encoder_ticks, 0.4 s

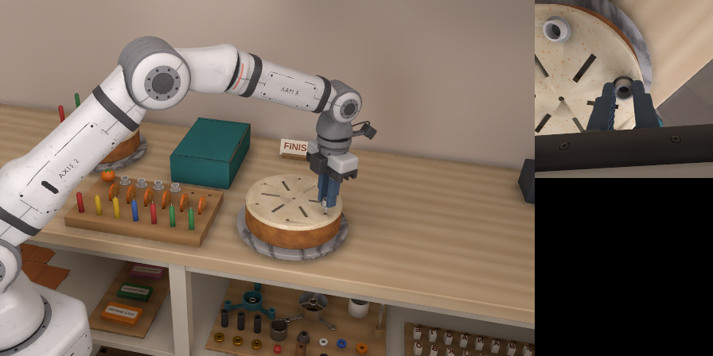R joints 41 44 68 0 69 -8, 557 -433 119, -1 0 -100, -55 -83 0, 18. Torso joints 472. Base. Camera -398 -674 752, 80 32 -52, 39 -92 4
2515,2545,2824,2047,2828,1962,18,472,0,0,2048

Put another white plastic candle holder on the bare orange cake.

2515,2555,2841,2046,2801,1963,0,472,0,0,2048
